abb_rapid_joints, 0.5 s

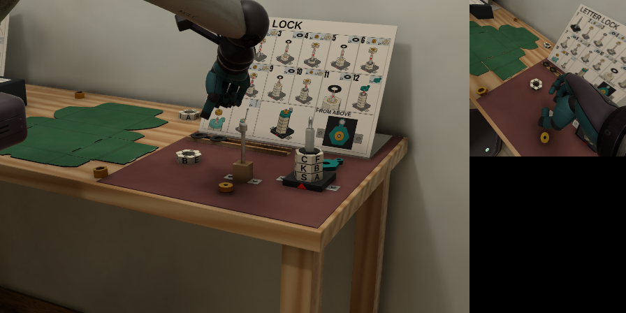R joints 103 62 62 90 -13 58 -60, 357 -335 129, -10 32 -94, 96 29 0, 19, tips 17 23 106, 17 71 107, 6 43 75, -10 40 66, -21 39 59. Torso joints 745. Base. Camera -751 -866 465, 87 37 -32, 39 -92 1
MoveAbsJ [103.3,62.0,62.4,89.9,-12.8,58.0,-60.3], vmax, fine, tool0;
g_MoveTo 19.3;
Set_thumb [16.7,22.8,106.3];
Set_index [16.8,71.0,107.5];
Set_middle [6.3,43.3,74.5];
Set_ring [-9.5,39.9,65.8];
Set_little [-21.4,39.0,59.3];
Set_torso [745.1];
Set_base [0.0,0.0,0.0];

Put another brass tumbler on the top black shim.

MoveAbsJ [101.3,64.8,63.6,99.1,-19.1,63.6,-70.8], vmax, fine, tool0;
g_MoveTo 19.6;
Set_thumb [16.8,22.4,106.1];
Set_index [16.7,71.2,107.5];
Set_middle [6.3,43.3,73.8];
Set_ring [-9.5,39.9,65.9];
Set_little [-21.3,39.0,59.5];
Set_base [0.1,0.2,0.0];
